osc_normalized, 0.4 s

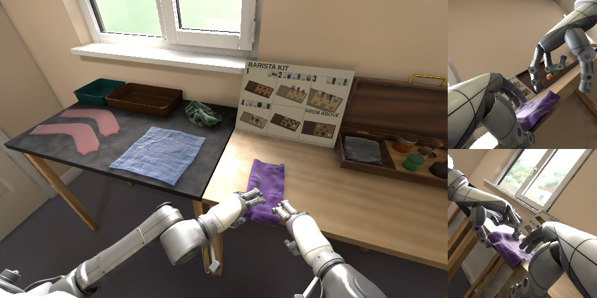R 445 -49 14, 48 30 -83, 70 43 56, 71, tips 12 8 134, 26 95 135, 7 95 135, -11 44 71. L 480 40 9, 62 -44 -65, -53 38 -76, 58, tips 13 -14 134, 25 -88 136, 7 -88 135, -11 -44 71. Base. Head 17 41. Camera 133 25 549, 72 22 -66, 29 -96 0

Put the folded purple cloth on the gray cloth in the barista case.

[0.000, 0.000, 0.000, 0.000, 0.000, 0.000, -0.37, 0.000, 0.000, 0.000, 0.000, 0.000, 0.000, 0.000, 0.000, 0.000, 0.000, 0.000, 0.000, 0.003, -0.002, 0.079, 0.010, 0.020, 0.000, -0.11, 0.000, 0.000, 0.000, 0.000, 0.000, 0.000, 0.000, 0.000, 0.000, 0.000, 0.000, 0.000, 0.000, 0.000, 0.000, 0.000, 0.000]
